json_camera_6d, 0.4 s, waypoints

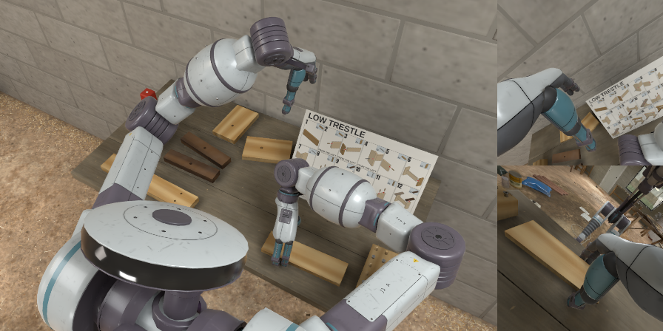R 120 252 1348, 4 64 77, -32 74 -59, 93, tips 21 1 153, 30 115 154, 6 115 155. L 136 -199 1167, 4 64 77, -51 67 -53, 119, tips 22 14 152, 30 -130 154, 6 -130 154. Base. Camera 1222, -4 -64 -77
{"right": {"position": [0.120, 0.252, 1.348], "rotation": [0.947, 0.219, -0.236, -0.319, 0.738, -0.594], "gripper": 0.093, "thumb": [0.021, 0.001, 0.153], "index": [0.030, 0.115, 0.154], "middle": [0.006, 0.115, 0.155]}, "left": {"position": [0.136, -0.199, 1.167], "rotation": [0.856, 0.373, -0.358, -0.515, 0.673, -0.531], "gripper": 0.119, "thumb": [0.022, 0.014, 0.152], "index": [0.030, -0.130, 0.154], "middle": [0.006, -0.130, 0.154]}, "base": [0.000, 0.000, 0.000]}

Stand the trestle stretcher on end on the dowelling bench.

{"right": {"position": [0.124, 0.253, 1.348], "rotation": [0.947, 0.221, -0.232, -0.318, 0.739, -0.594], "gripper": 0.088, "thumb": [0.021, 0.004, 0.153], "index": [0.030, 0.110, 0.154], "middle": [0.005, 0.111, 0.154]}, "left": {"position": [0.136, -0.200, 1.167], "rotation": [0.857, 0.370, -0.359, -0.514, 0.673, -0.532], "gripper": 0.119, "thumb": [0.022, 0.014, 0.152], "index": [0.030, -0.130, 0.154], "middle": [0.006, -0.130, 0.154]}, "base": [0.000, 0.000, 0.000]}
